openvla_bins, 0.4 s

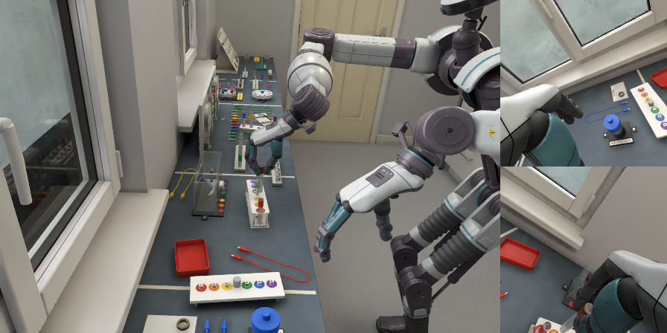R 37 7 1208, -9 86 50, -99 -12 1, 4, tips 22 45 152, 34 68 154, 9 70 154. L 200 140 741, -4 88 47, 94 -13 32, 119, tips 22 14 152, 30 -130 154, 6 -130 154. Base. Camera 777, 4 -88 -48

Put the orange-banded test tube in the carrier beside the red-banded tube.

127 151 141 129 128 129 0 128 128 128 128 128 128 128 127 128 128 128 128 128 128 128 255 128 128 128 128 128 128 128 128 128 128 128 128
